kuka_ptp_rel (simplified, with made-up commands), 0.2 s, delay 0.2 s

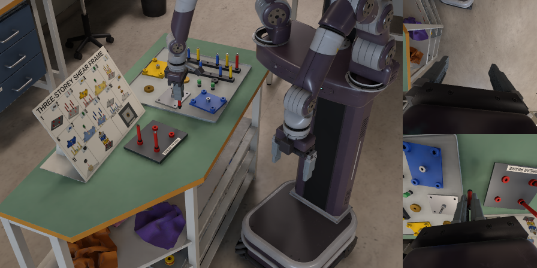R joints 37 24 50 92 -3 15 26, 324 -392 898, -1 -1 -100, 87 49 -1, 11. L joints 4 26 18 97 0 38 -3, 462 213 1035, 0 0 -100, 0 100 0, 94. Torso joints 794. Base. Camera 1354 778 2031, -53 -55 -65, -70 71 -2

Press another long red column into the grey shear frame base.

R: PTP_REL {A1 -5.01, A2 3.80, A3 -2.20, A4 -4.34, A5 -0.21, A6 2.71, A7 5.22}
R: GRIP(0.0)
L: PTP_REL {A1 0.01, A2 -0.07, A3 0.02, A4 0.07, A5 0.00, A6 -0.03, A7 -0.01}
